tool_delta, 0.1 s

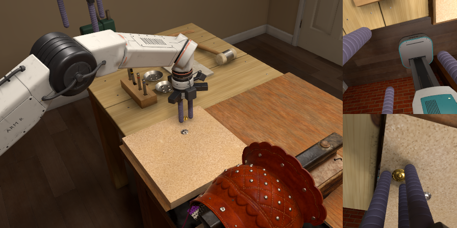R 2 698 873, 0 100 0, 100 0 2, 27. L -274 381 949, 0 100 0, 52 0 -85, 116. Camera 740, -4 62 79, 100 6 0

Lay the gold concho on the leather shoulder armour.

R500500502500500500495 L500500500500500500500
